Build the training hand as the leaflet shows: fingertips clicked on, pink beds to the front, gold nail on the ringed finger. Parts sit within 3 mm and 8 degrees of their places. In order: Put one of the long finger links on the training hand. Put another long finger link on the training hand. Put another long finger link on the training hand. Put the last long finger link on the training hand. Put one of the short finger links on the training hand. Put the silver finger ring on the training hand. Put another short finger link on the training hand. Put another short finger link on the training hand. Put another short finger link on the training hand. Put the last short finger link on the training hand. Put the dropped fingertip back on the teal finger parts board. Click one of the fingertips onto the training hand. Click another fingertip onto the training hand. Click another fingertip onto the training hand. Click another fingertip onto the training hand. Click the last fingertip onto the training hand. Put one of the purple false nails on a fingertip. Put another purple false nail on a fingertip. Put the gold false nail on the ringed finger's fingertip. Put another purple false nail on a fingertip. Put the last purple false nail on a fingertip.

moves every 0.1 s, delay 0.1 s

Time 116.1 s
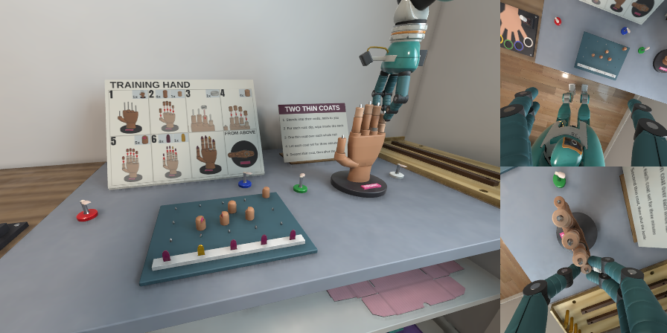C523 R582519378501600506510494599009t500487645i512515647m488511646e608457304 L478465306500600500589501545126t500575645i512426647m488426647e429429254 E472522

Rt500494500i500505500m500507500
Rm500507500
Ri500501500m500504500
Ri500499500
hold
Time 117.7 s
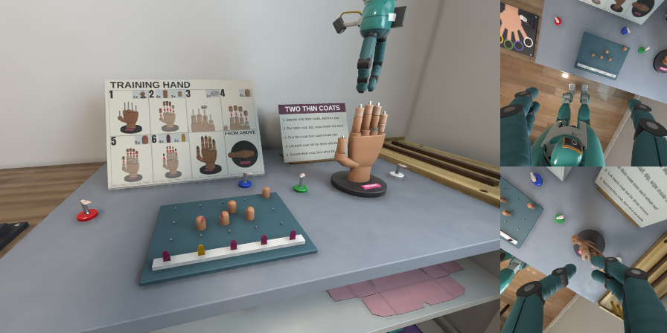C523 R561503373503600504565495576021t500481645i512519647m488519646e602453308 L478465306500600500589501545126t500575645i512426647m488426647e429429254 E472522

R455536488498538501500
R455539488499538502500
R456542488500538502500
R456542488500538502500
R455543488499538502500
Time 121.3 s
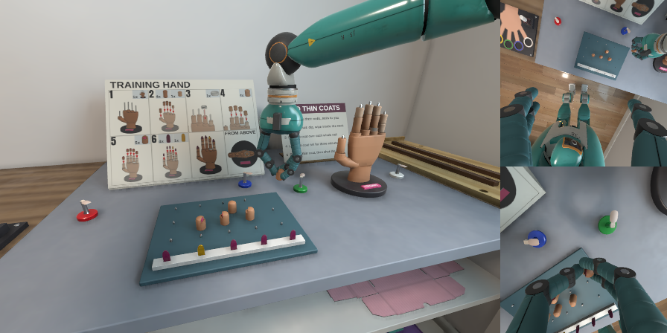C523 R519546362500600500597500474000t500492644i512502643m488515648e577473319 L478465306500600500589501545126t500575645i512426647m488426647e429429254 E472522

R540455511500451499500t500523486i500492496m500470484
R540454511500450498500t500525485m500468483
R540454510500451498500i500493497m500468482
R541453511500450499500t500524485i500494497m500467482
R540455511501450499500
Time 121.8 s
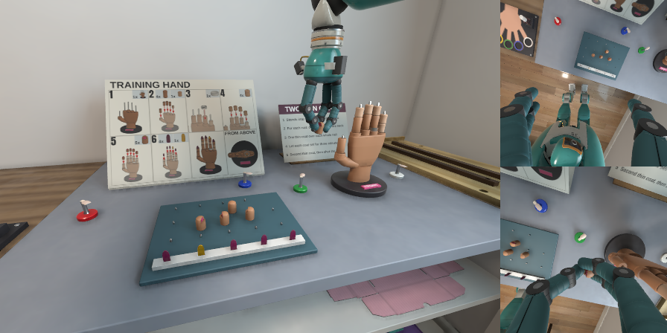C523 R541521367502600502580498560000t500493644i512500642m488516648e592461314 L478465306500600500589500545126t500575645i512426647m488426647e429429254 E472522

R540456511501451499500
R540458511501451499500
R540468511501451499500
R537483510501454499500i500495498m500466481e512492490
R531500509501462499500
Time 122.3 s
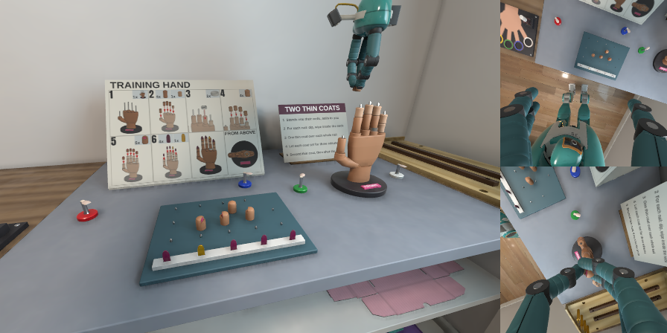C523 R560502373500600504512496599000t500493643i512500642m488515648e601453308 L478465306500600500589500545126t500575645i512426647m488426647e429429254 E472522

R523512507501472499500
R513514504501484499500
R505509502501493500500
R501504500i500496499m500466480
R500501499500499500500
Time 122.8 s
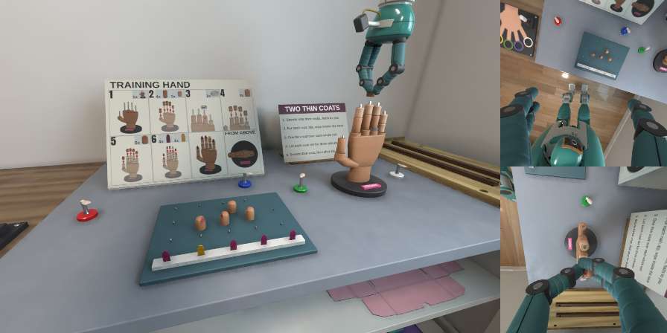C523 R571505375499600505467495594000t500493643i512500643m488515648e605453305 L478465306500600500589501545126t500575645i512426647m488426647e429429253 E472522

R500500500
hold
hold
hold
R499502500499500500500i500497500m500465479
R498504501498500500500
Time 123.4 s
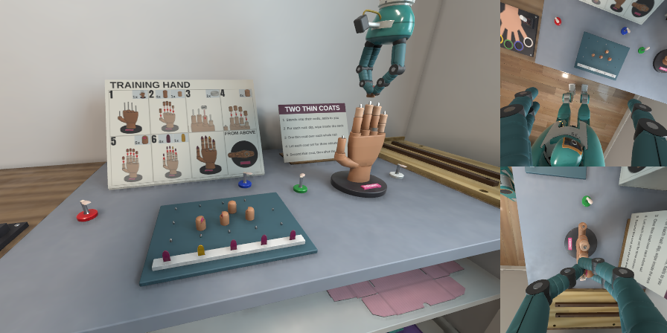C523 R571505375499600505467495594000t500493643i512500643m488515648e605454305 L478465306500600500589501545126t500575645i512426647m488426647e429429254 E472522

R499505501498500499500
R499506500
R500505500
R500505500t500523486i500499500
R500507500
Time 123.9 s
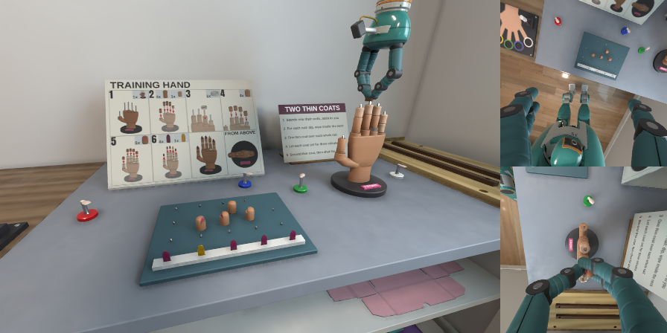C523 R570507376499600503467497594000t500493643i512500643m488515648e604455307 L478465306500600500589501545126t500575645i512426647m488426647e429429254 E472522

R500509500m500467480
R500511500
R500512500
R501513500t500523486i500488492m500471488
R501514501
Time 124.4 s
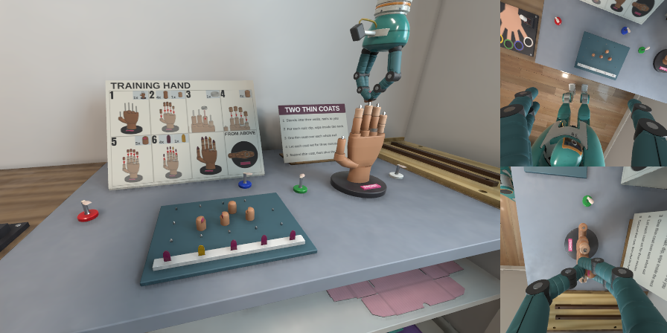C523 R570508376499600504467496594000t500495642i512499643m488517647e604455307 L478465306500600500589500545126t500575645i512426647m488426647e429429254 E472522

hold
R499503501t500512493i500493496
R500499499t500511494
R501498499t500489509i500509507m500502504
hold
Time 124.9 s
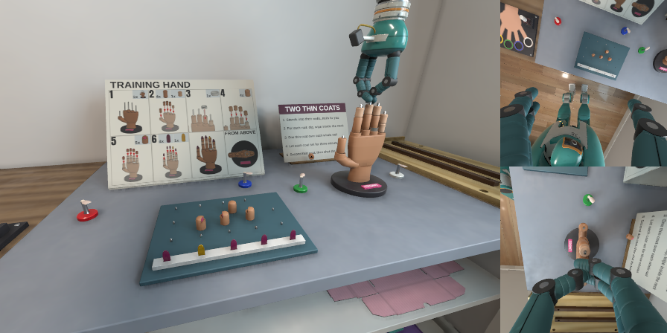C523 R570511376500600503467497594000t500505637i512495640m488503643e604456307 L478465306500600500589501545126t500575645i512426647m488426647e429429254 E472522

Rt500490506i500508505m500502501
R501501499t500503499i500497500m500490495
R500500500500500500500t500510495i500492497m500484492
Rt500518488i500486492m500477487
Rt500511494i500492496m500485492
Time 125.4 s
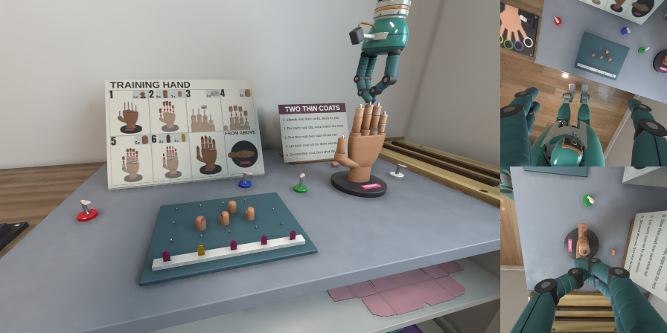C523 R570510376499600503467497594000t500505640i512495642m488503646e604455307 L478465306500600500589501545126t500575645i512426647m488426647e429429254 E472522

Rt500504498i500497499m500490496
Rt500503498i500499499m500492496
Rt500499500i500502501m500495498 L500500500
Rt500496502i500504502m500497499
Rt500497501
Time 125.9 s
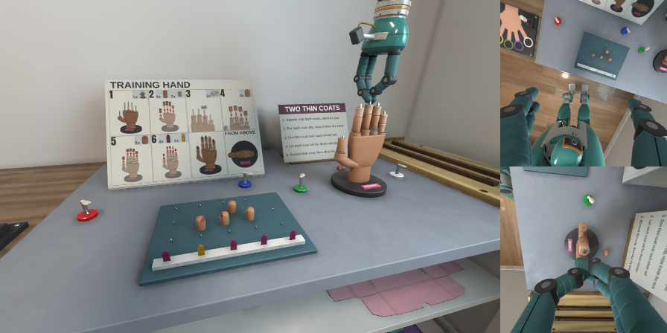C523 R570510376499600503467497594000t500504640i512496642m488503646e604455307 L478465306500600500589501545126t500575645i512426647m488426647e429429253 E472522

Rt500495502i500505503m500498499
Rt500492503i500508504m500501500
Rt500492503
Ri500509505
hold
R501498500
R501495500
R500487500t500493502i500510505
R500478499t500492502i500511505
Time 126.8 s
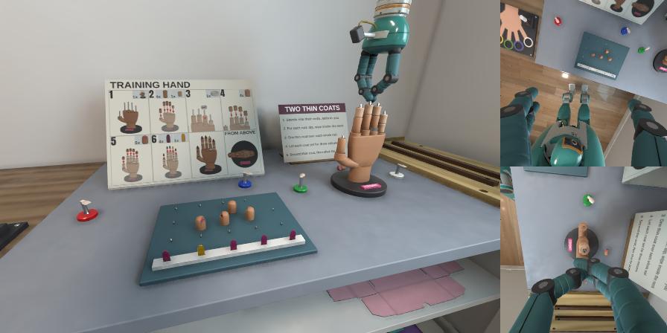C523 R570509376499600503467497594000t500502640i512494642m488504646e604455307 L478465306500600500589501545126t500575645i512426647m488426647e429429254 E472522

R500476500499500500500t500490503i500514506m500504501
R500481500t500482504i500522507m500511502
R499489500498500499500t500476504i500529508m500518502
R500495500t500476504i500529507m500516501
R500499501499500500500t500483503i500521504
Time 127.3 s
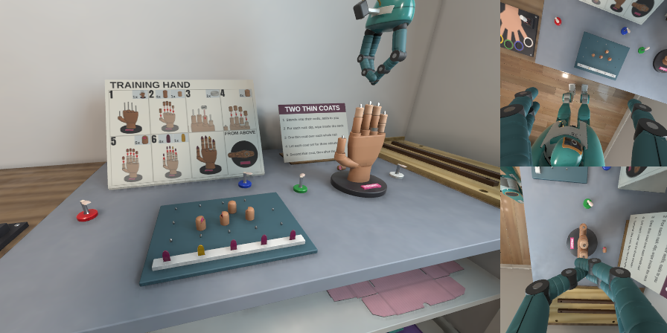C523 R570499376500600502467498594000t500492641i512502645m488513648e601453308 L478465306499600500589501545126t500575645i512426647m488426647e429429254 E472522

R500501500499500500500t500495501i500508500m500504500
R500501500i500502500m500501500
Rt500501501i500499499m500499499
hold
R500500500t500502501
Rm500499500
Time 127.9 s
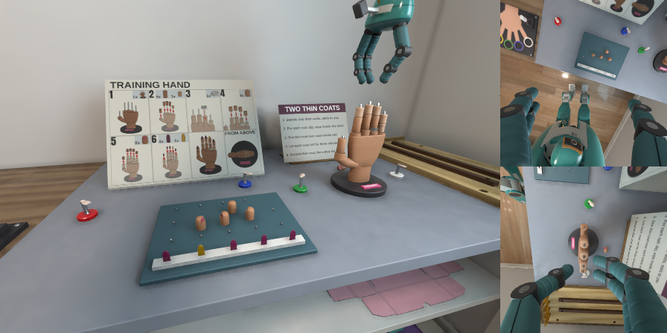C523 R570499376500600500467500594027t500477644i512521648m488521647e600453308 L478465306500600500589501545126t500575645i512426647m488426647e429429253 E472522

Ri500499500
hold
B501498501
B502492503
B504485505
Rt500501501i500499499 B506478506
B507473508
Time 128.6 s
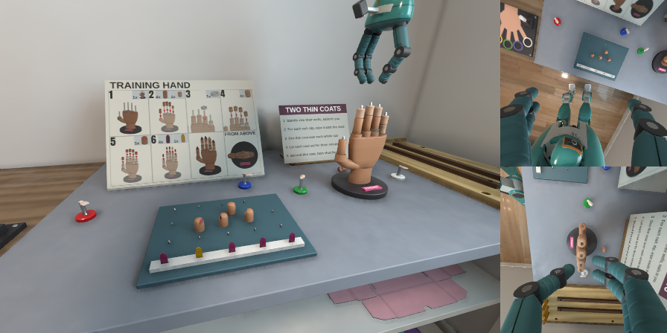C523 R571499377500600501467499594025t500478645i512520647m488520647e602453309 L478465307500600500589500545126t500575645i512426647m488426647e430429254 E472522

B508469509
B509467510
B510467510
B509468510
B508470509
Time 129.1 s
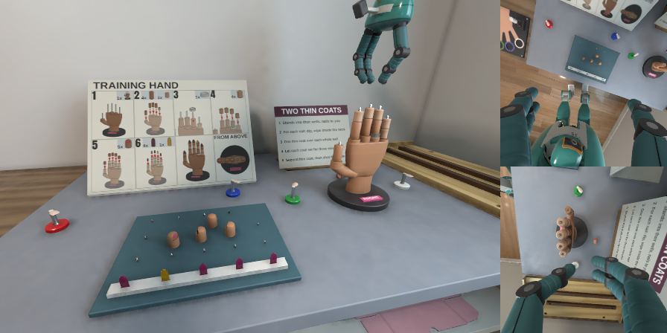C522 R570498378500600500466500594023t500479646i512519647m488520647e600451311 L478464307500600500589501546126t500575645i512426647m488426647e430428254 E472522

B507474508
B506479507
B504486505
B502493502
hold
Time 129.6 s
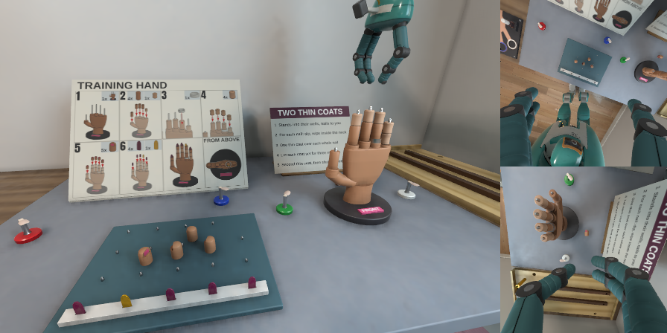C522 R569499378500600500466500594023t500479646i512519647m488520647e599452310 L477465308499600500589501546126t500575645i512426647m488426647e428429255 E472522

hold
hold
hold
hold
hold
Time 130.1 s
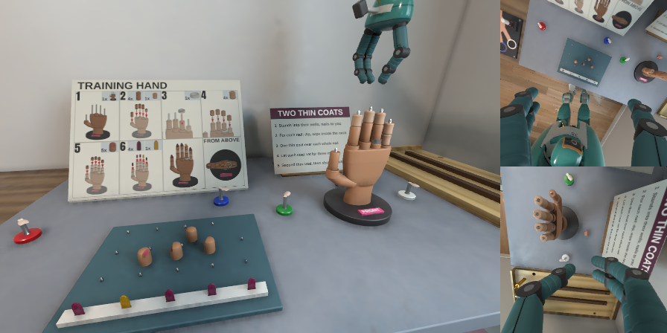C521 R569499378500600500466500594023t500479646i512519647m488520647e599452310 L477465307500600500589501546126t500575645i512426647m488426647e428429255 E472522

hold
hold
R499501500500501500500
R497503501500503500500
R495508501500505500500
R494518501500506500500
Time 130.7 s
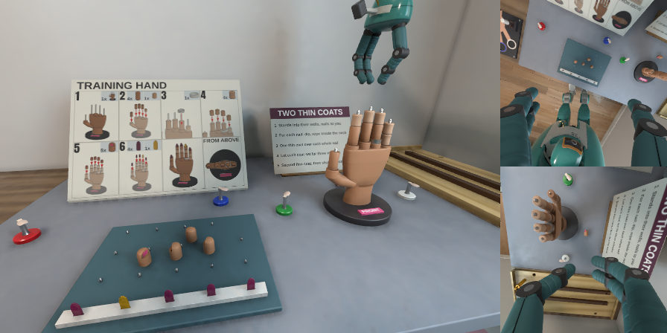C521 R568499378500600500468500595023t500479646i512519647m488520647e599453310 L477465307500600500589501546126t500575645i512426647m488426647e428429254 E472522

R493529501500507500500
R493537501500508500500
R492543501500508500500
R492545501500508500500
R493546501500508500500
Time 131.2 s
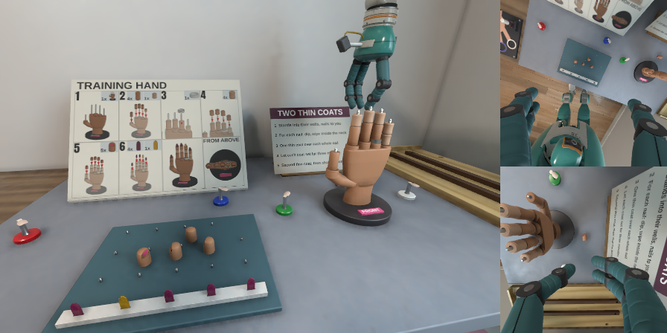C521 R565513378500600500480500598023t500479646i512519647m488520647e599458311 L477465307500600500589501546126t500575645i512426647m488426647e428429254 E472522

R493546501500508501500
R493546501500509501500
R492545501500508500500
R493544502500508500500
R494538502500507500500
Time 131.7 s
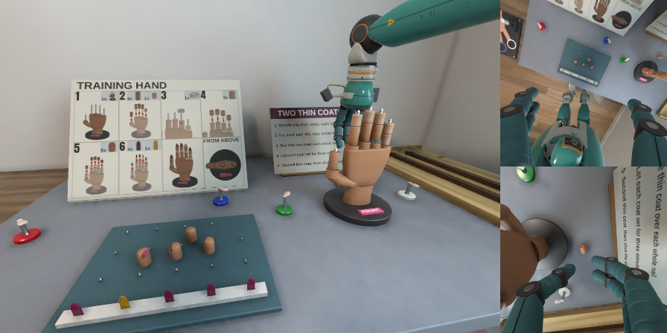C521 R561540378500600500497500600023t500479646i512519647m488520647e596469314 L477465307499600500589501546126t500575645i512426647m488426647e428429254 E472522

R495531501501506500500
R496519500
R499510500500501500500
hold
hold
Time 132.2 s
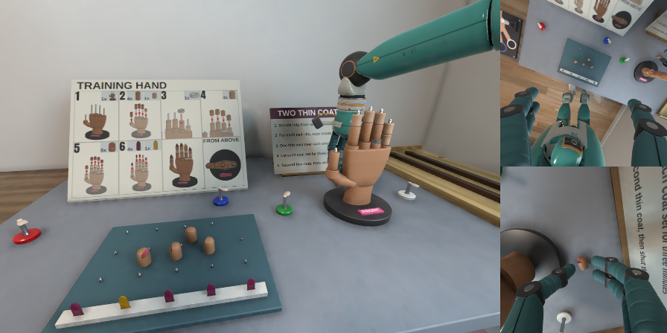C521 R559554379500600500505500600023t500479646i512519647m488520647e592476315 L477465307499600500589501546126t500575645i512426647m488426647e428429254 E472522

hold
R500500500
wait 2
R500502498500501500500
R500505497500502500500
R500508498500502500500
R500509499
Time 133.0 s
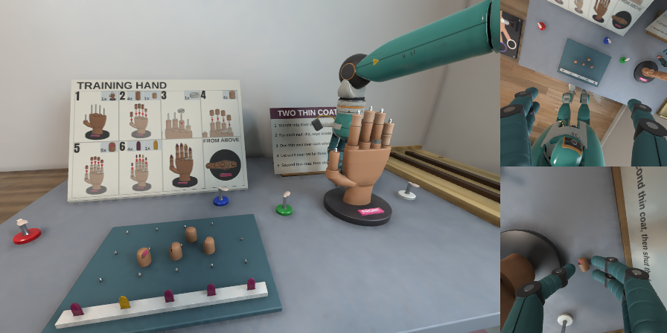C521 R558556378500600500507500600023t500479646i512519647m488520647e593476315 L477465307500600500589501546126t500575645i512426647m488426647e428429254 E472522

R500510500
R500510501
R500509500
R500507500
R500505500
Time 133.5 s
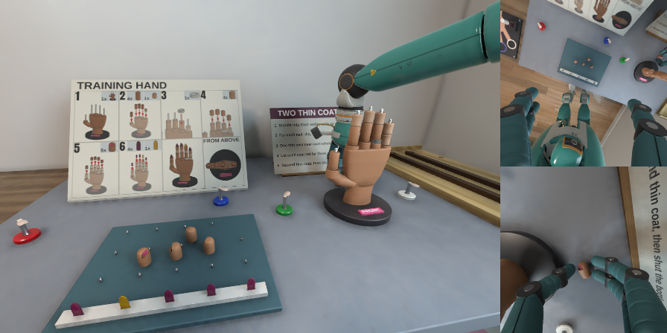C521 R558561378500600500507500600023t500479646i512519647m488520647e592479315 L477465307500600500589501546126t500575645i512426647m488426647e428429254 E472522

R500503500
hold
hold
Rt500506500i500495500m500494500
hold
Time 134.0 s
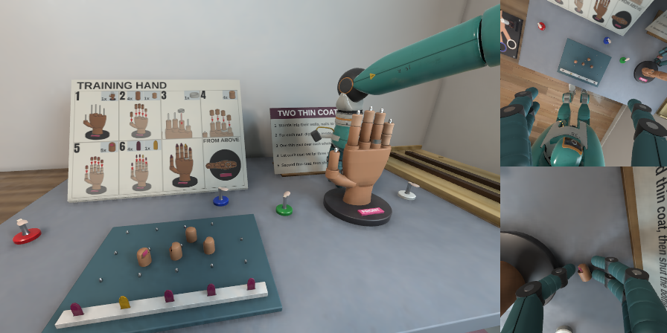C521 R558562378500600500507500600023t500479646i512519647m488520647e591479315 L477465307500600500589501546126t500575645i512426647m488426647e428429254 E472522

Rt500506500i500495500m500494500
Rt500502499i500499500m500498499
Rt500504498i500498499m500496498
Rt500504498i500498499m500496498
Rt500504499i500497499m500496499
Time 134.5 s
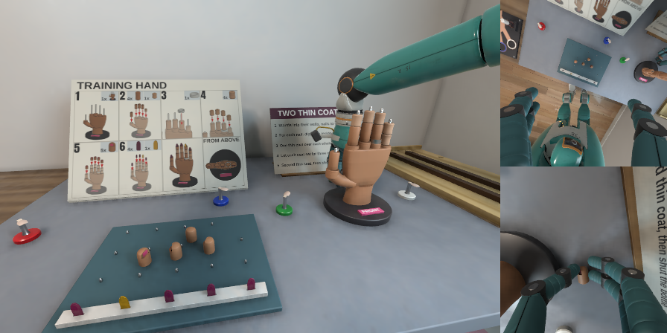C521 R558562378500600500507500600010t500486645i512514646m488514646e591479315 L477465307500600500589501546126t500575645i512426647m488426647e428429254 E472522

hold
hold
Rt500502499m500497499
Rt500503499i500499500m500496499
R500499500i500498500
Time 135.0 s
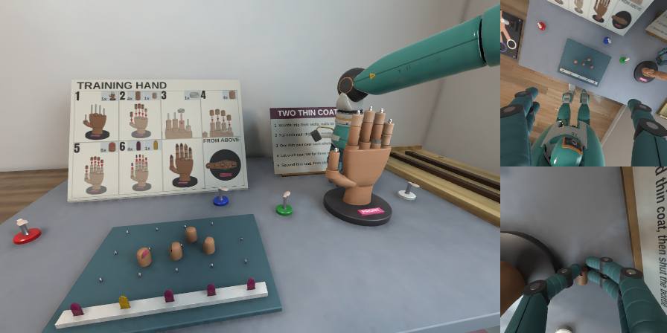C521 R558562378500600500507500600007t500488644i512512645m488513646e591479315 L477465307500600500589501546126t500575645i512426647m488426647e428429254 E472522

R500497500
R500493500t500503499m500496499
R500488500
R500486500
R499486500t500502500e502489500
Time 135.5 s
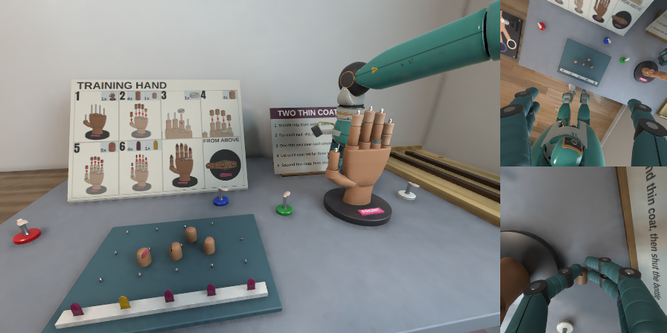C521 R559558378500600500507500600005t500489644i512510645m488512646e592478315 L477465307500600500589501546126t500575645i512426647m488426647e428429254 E472522

R500489500t500501500i500501500
hold
Rm500497499
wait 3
E506501
E521505
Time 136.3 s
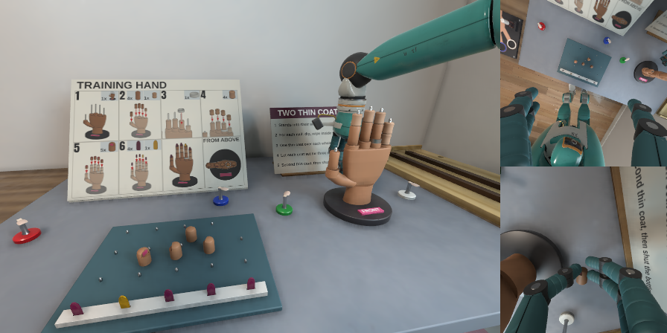C521 R559555378500600500507500600006t500489645i512511646m488512646e593475315 L477465307500600500589501546126t500575645i512426647m488426647e428429255 E472522

E534508
E533508
hold
hold
hold
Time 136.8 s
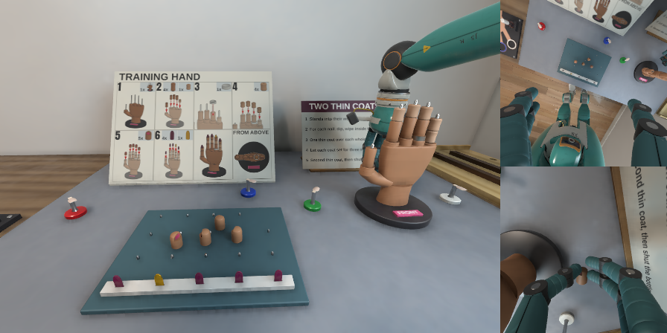C524 R578548367500600500519500598006t500489645i512511646m488512646e605468300 L488458306499600500594501535126t500575645i512426647m488426647e434422260 E479524

hold
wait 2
R500499500
R500497500t500501500
R500493500
R500483500m500498500
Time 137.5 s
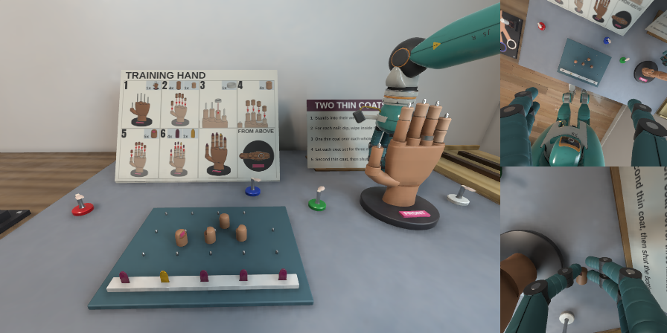C524 R581547365500600500521500598006t500488645i512511646m488512646e606468298 L490458307499600500594501533126t500575645i512426647m488426647e435422261 E480524

R499474499i500501501
R496467498t500501500
R490466494
R478472488500499500500m500499499
R465483482500498500500t500500499
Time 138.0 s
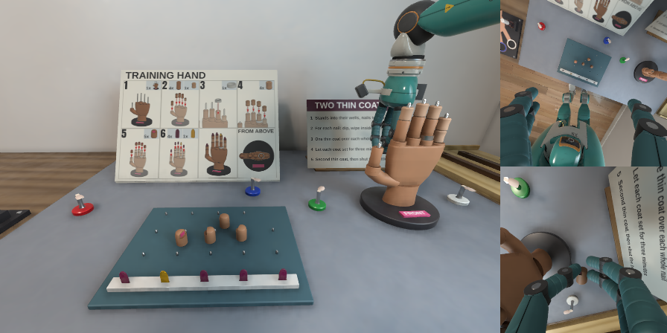C524 R578532364500600500521500598007t500488646i512512646m488512647e608461297 L490458307499600500594501533126t500575645i512426647m488426647e435422261 E480524

R455491477
R450497474499498500500
R448500473499498500500i500501500
R448500474499498500500t500503499i500499499m500498499
R448500473500498500500t500505499i500498499m500497499e481500511
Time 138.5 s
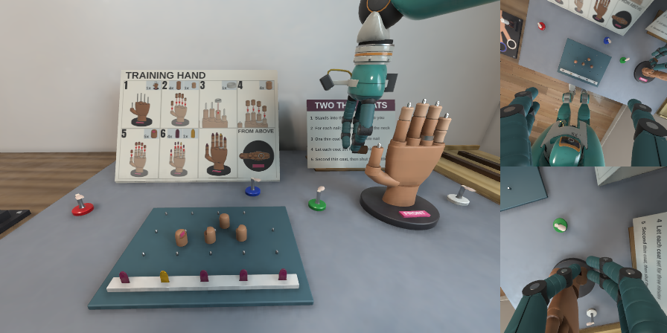C524 R552529351500600500518500598008t500487645i512512646m488512646e606459298 L490458307499600500594501533126t500575645i512426647m488426647e435422261 E480524

R448500473500498500500i500497499m500496499
R448501473t500504499m500495499
R447503473499498501500t500502499i500499500m500496499
R448507474
R450513474500498500500t500501500i500501501m500497499
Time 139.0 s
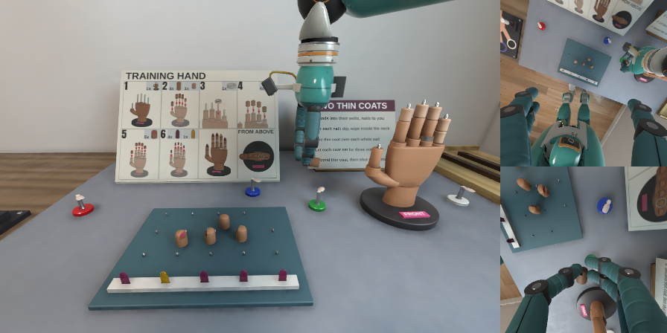C524 R524530337500600500514500599005t500489645i512510645m488512647e593462305 L490459307499600500594501533126t500575645i512426647m488426647e435422261 E480524

R456521477500498500500
R465524482t500501500i500501500m500498499
R478520489t500501500i500501500
R489511495
R496505498t500500499
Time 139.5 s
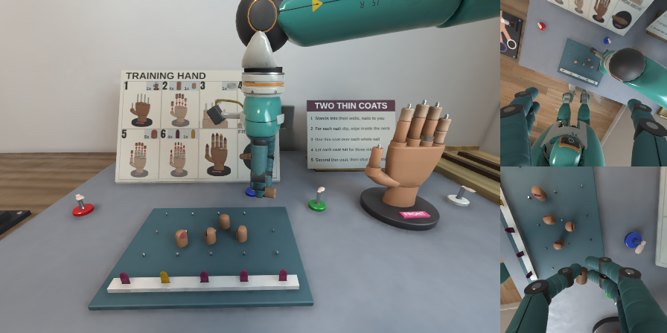C524 R505540327500600500512500599006t500488646i512511646m488512647e578469310 L490458307499600500594501533126t500575645i512426647m488426647e435422261 E480524

R499501499500499500500i500501500
hold
Rt500501500m500499500
R500500500500500501500t500503500i500499500m500498500
R501501500501500504500t500504499m500497499
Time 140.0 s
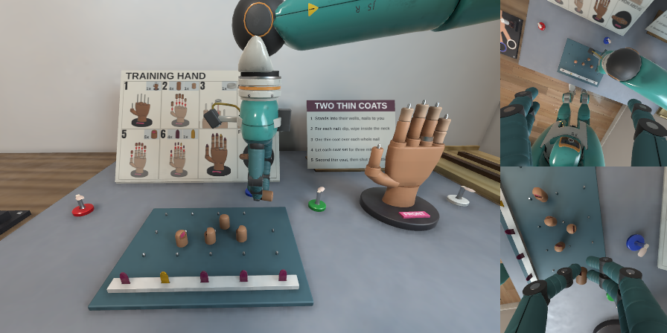C524 R505541327500600500511500599007t500488645i512512646m488512647e577470310 L490458307499600500594501533126t500575645i512426647m488426647e435422261 E480524

R501501500502500507500t500503499
R502501500502500508500
R502501500502500509500t500501500
R501502500503500511500m500498499
R501502500504500514500i500501500e526501492
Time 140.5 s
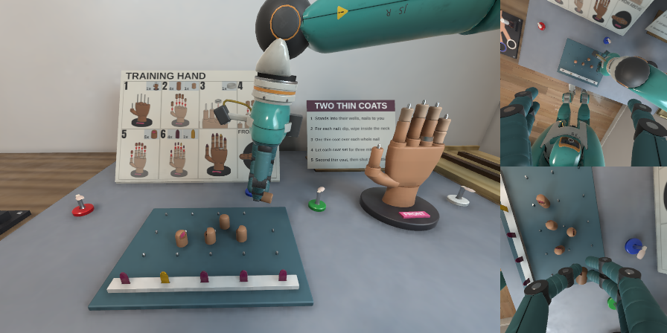C524 R505541327488599503511498599005t500489645i512511646m488512647e584471308 L490458307500600500594501533126t500575645i512426647m488426647e435422261 E480524

R502502500504500516500t500501499
R502502499504500517500
R502502499504500517500t500501500m500498500
R502503500504500517500
R501503500504500517500t500501500
